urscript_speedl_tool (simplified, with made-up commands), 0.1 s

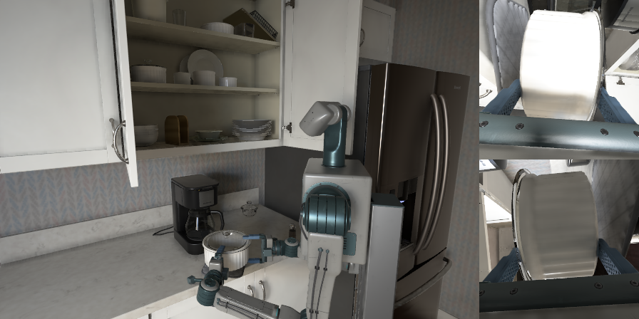R 22 611 1125, -100 2 -3, 2 100 0, 101. L -76 613 1037, 18 1 98, -1 -100 1, 101. Camera 712, 0 17 98, 100 1 0

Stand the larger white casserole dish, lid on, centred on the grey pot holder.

right: speedl(in_tool([-0.008, 0.045, -0.025, -0.04, 0.09, 0.06]), a=5)
right: rq_move(112)
left: speedl(in_tool([-0.023, -0.044, 0.013, 0.00, -0.09, 0.02]), a=5)
left: rq_move(114)
